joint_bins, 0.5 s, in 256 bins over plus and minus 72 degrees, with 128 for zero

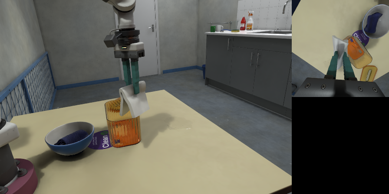R joints 34 21 100 -20 69 -47, 321 -223 944, -1 -1 -100, 11 99 -1, 15. Camera -179 -524 1134, 83 43 -35, 44 -90 -7

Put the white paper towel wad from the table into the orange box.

114 127 129 128 128 178 30
